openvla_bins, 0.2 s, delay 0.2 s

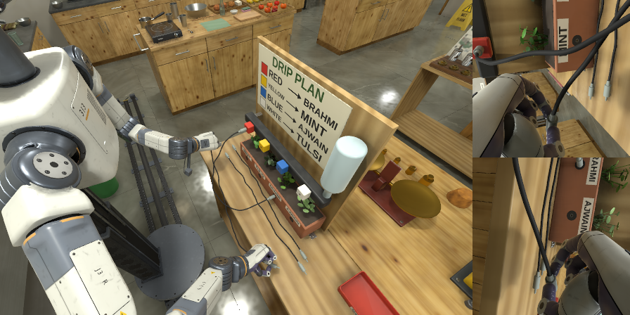R 128 373 758, 75 59 30, 34 -73 59, 3, tips 18 34 106, 20 58 108, 6 45 63, -10 44 56, -22 42 50. L -116 -65 1012, -3 -17 98, -99 11 -2, 3, tips 18 -33 106, 19 -58 108, 6 -45 63, -10 -43 56, -22 -42 51. Base. Camera 885, -5 -64 -77

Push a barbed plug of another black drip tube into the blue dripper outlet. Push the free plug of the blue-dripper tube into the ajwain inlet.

124 115 137 125 110 105 0 128 128 128 128 128 129 128 128 128 128 128 128 128 128 128 137 116 110 129 139 142 0 128 128 128 128 128 128 128 128 128 128 128 128 128 128 128 128 128 128
